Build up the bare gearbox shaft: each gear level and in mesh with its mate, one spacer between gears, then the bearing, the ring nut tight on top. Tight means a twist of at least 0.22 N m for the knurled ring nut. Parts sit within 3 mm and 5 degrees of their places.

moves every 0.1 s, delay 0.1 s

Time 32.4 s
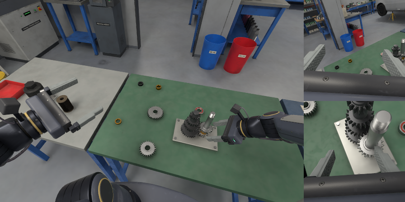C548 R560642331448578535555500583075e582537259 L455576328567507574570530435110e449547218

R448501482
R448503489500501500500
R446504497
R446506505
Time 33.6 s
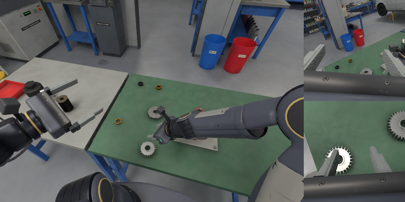C548 R497651341450579535558500582058e555543286 L455576328566507574570530435110e449547218

R453509529
R454509528500501500500
R455509528
R455508528501501500500
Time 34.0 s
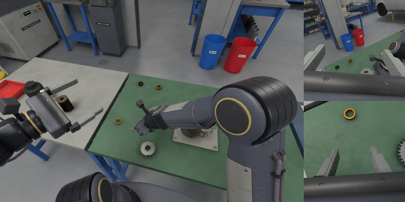C548 R480655352450579536559500581058e537548290 L455576328566507574570530435110e449547218

R459508526
R464507523
R472505519
R479504514500501501500
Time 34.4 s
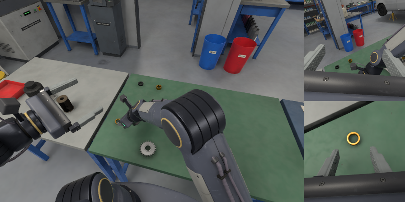C548 R460660363451579537559500580058e513560291 L455576328566507574570530435110e449547218

R488502508
hold
R500499501501500500500
hold
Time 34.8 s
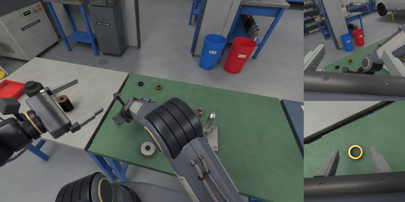C548 R456661366451579537560500580058e510563291 L455576328567507574570530435110e449547218

hold
R501499499
hold
R502498499
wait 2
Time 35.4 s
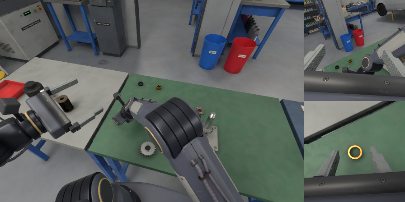C548 R456660366451579537560500580058e511563291 L455576328567507574570530435110e449547218

hold
R497507502500500500490
R494515504
R493521505
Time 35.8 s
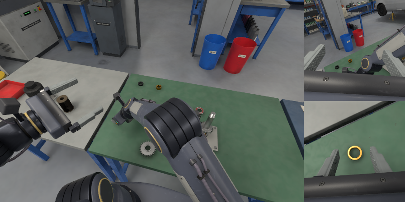C548 R455663367451579537560500580058e509565293 L455576328567507574570530435110e449547218

R494521504
R497518502
R499514500
R500508499
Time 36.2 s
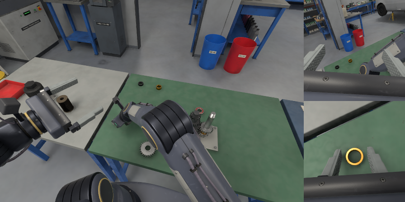C548 R453672369451579537560500580048e509571297 L455576328567507574570530435110e449547218

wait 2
R501499499
R501499499500500500460
R501499499500500500460
R501499499500500500460
hold
